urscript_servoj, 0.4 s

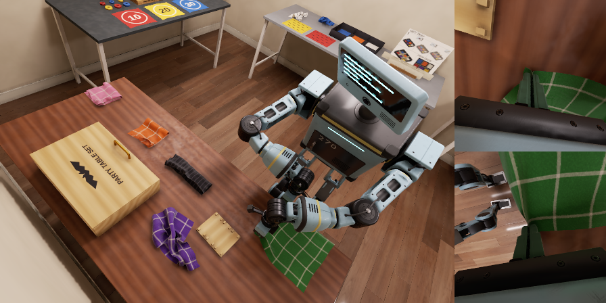R joints 102 19 -98 112 73 -84 3, 378 -31 20, -1 -1 -100, 100 3 -1, 2. L joints 101 -4 -86 50 75 -84 -34, 584 -31 20, 0 0 -100, -100 -3 0, 2. Torso joints 403. Base. Camera 1094 -18 1005, -57 -31 -76, -65 74 19
servoj([1.7882, 0.3392, -1.7031, 1.9622, 1.2721, -1.4738, 0.0574]) # right
rq_move(250) # right
servoj([1.7690, -0.0637, -1.4959, 0.8809, 1.3034, -1.4635, -0.5952]) # left
rq_move(250) # left
set_torso([0.403])
set_base([0.000, 0.000, 0.0000])

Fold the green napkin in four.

servoj([1.7875, 0.3392, -1.7025, 1.9579, 1.2747, -1.4728, 0.0532]) # right
rq_move(253) # right
servoj([1.7684, -0.0669, -1.4955, 0.8718, 1.3048, -1.4631, -0.6008]) # left
rq_move(245) # left
set_base([0.002, 0.000, 0.0001])
